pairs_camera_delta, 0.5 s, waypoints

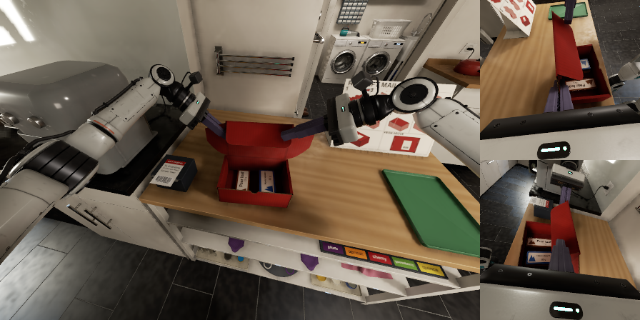R 138 -73 476, -75 19 64, 27 -78 56, 0. L -36 -78 557, 71 55 45, -8 69 -72, 3. Base. Head 0 45. Camera 1364, 0 -71 -70

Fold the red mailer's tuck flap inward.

R: position x=+5 y=-44 z=-31 rotation rx=-0.7 ry=+0.4 rz=-0.6 grip=+1 | L: position x=+0 y=-2 z=+1 rotation rx=-0.2 ry=-0.6 rz=-0.6 grip=-3 | base forward=+0 left=+0 turn_left=+0.0 | head pan=-0.2 tilt=+0.0
